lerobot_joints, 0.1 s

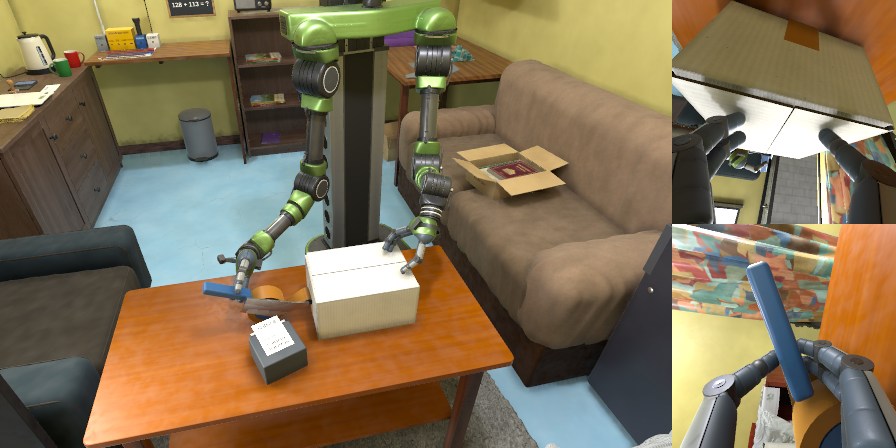R joints 60 3 76 139 -64 33, 487 -635 149, 90 -44 -6, -17 -22 -96, 16, tips 0 -11 144, 12 20 146, -12 25 146. L joints -30 22 93 10 -65 -136, 566 -181 169, -8 -64 -76, 100 -4 -7, 80, tips 0 47 146, 12 -50 146, -12 -50 146. Torso joints 388. Base. Camera 1363 -710 956, -75 32 -58, 40 92 -2
{"right_j1.pos": 59.7, "right_j2.pos": 2.7, "right_j3.pos": 76.4, "right_j4.pos": 138.8, "right_j5.pos": -63.5, "right_j6.pos": 32.8, "right_grip.pos": 13, "right_thumb_x.pos": 0.0, "right_thumb_y.pos": -10.7, "right_thumb_z.pos": 144.0, "right_index_x.pos": 11.5, "right_index_y.pos": 20.1, "right_index_z.pos": 146.0, "right_middle_x.pos": -11.5, "right_middle_y.pos": 25.2, "right_middle_z.pos": 146.2, "left_j1.pos": -30.3, "left_j2.pos": 21.9, "left_j3.pos": 92.7, "left_j4.pos": 10.1, "left_j5.pos": -64.6, "left_j6.pos": -135.7, "left_grip.pos": 63, "left_thumb_x.pos": 0.0, "left_thumb_y.pos": 47.4, "left_thumb_z.pos": 145.6, "left_index_x.pos": 11.5, "left_index_y.pos": -49.5, "left_index_z.pos": 146.3, "left_middle_x.pos": -11.5, "left_middle_y.pos": -49.6, "left_middle_z.pos": 146.3, "t1.pos": 388.4, "forward.pos": 0.0, "left.pos": 0.0, "turn_left.pos": 0.0}

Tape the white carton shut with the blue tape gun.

{"right_j1.pos": 59.3, "right_j2.pos": 1.0, "right_j3.pos": 83.9, "right_j4.pos": 137.3, "right_j5.pos": -58.5, "right_j6.pos": 37.9, "right_grip.pos": 1, "right_thumb_x.pos": 0.0, "right_thumb_y.pos": 8.7, "right_thumb_z.pos": 134.8, "right_index_x.pos": 11.5, "right_index_y.pos": -2.2, "right_index_z.pos": 136.7, "right_middle_x.pos": -11.5, "right_middle_y.pos": -2.5, "right_middle_z.pos": 133.9, "left_j1.pos": -30.4, "left_j2.pos": 21.8, "left_j3.pos": 92.4, "left_j4.pos": 9.9, "left_j5.pos": -64.3, "left_j6.pos": -135.8, "left_grip.pos": 66, "left_thumb_x.pos": 0.0, "left_thumb_y.pos": 50.1, "left_thumb_z.pos": 145.6, "left_index_x.pos": 11.5, "left_index_y.pos": -50.1, "left_index_z.pos": 146.6, "left_middle_x.pos": -11.5, "left_middle_y.pos": -49.2, "left_middle_z.pos": 146.7, "t1.pos": 388.3, "forward.pos": 0.0, "left.pos": 0.1, "turn_left.pos": 0.0}
